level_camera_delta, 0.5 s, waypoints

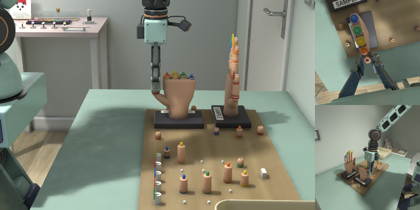R -4 414 1278, 0 100 1, 0 1 -100, 19. Base. Camera 546, 0 35 94, 100 0 0

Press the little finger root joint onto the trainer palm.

R500498500499500500513 B500500500
